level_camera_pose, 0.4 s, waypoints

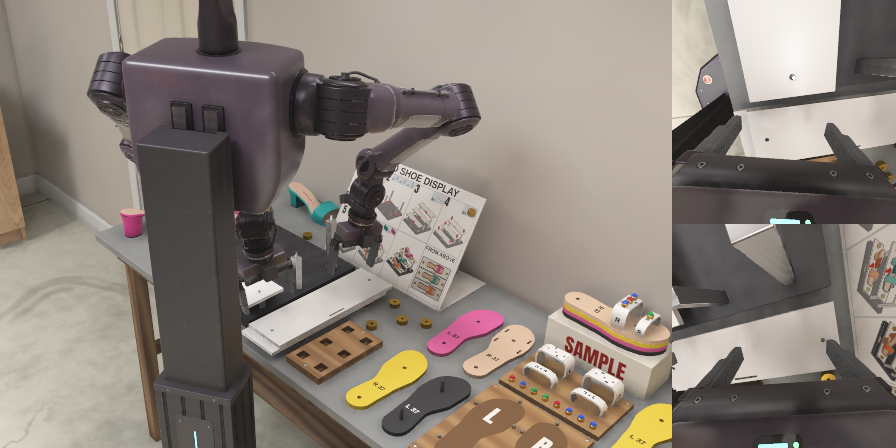R 45 1013 1657, -17 99 1, 83 14 55, 110. L -153 1020 1519, 11 99 7, 83 -13 54, 110. Base. Camera 1106, 0 48 88, 100 -1 0
R511753664483599501583514555110 L462755630511599507583487554110 B500500500

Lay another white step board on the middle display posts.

R519758666481598500572514568110 L469759621511599510572486568110
